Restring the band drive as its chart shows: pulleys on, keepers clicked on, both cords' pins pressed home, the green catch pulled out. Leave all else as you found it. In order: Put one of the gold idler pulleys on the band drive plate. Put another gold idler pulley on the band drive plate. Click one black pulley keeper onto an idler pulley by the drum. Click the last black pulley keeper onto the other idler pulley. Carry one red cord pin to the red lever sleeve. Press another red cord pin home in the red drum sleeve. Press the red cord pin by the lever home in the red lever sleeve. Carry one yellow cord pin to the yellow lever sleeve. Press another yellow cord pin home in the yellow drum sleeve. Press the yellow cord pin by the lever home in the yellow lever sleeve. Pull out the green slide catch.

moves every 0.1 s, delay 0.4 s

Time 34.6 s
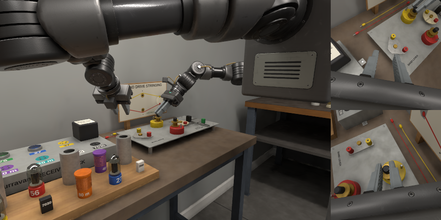C511 R489553481435566462449500586015e596509516 L461539429510571570599500486030e454487319

hold
hold
R502509501
R502501500501500496510
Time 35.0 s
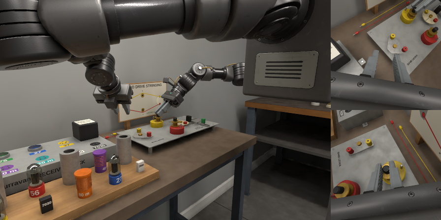C511 R490554481433564461449499586015e597510516 L461539429510571570599501486030e454487319

R501499500
hold
hold
R501498499 L500500500500500500494
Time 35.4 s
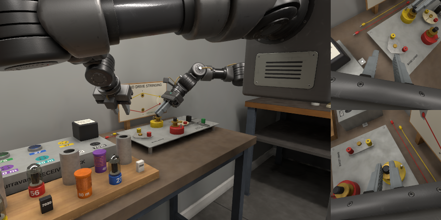C511 R489554481434564461449500586015e597510516 L461539429510571570599500486030e454487319

R503494502 L495505506498501500500e496497511
R506489506500501499511 L490511513495502501500e493501522
R511487517500504499500 L483516523492503502500e490504539
R515489528500508499500 L478522529490504502500
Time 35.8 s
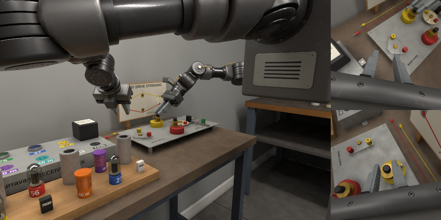C511 R490553481435566462449500586025e596509516 L461539429510571570599500486030e454487319

R517498536501511499500 L475523533488505503500
R518506540501512498500e524504508 L474523534487505503500
R518510542501513498500 L473521535487505503500
R517510542501514498500 L472522534487505504500
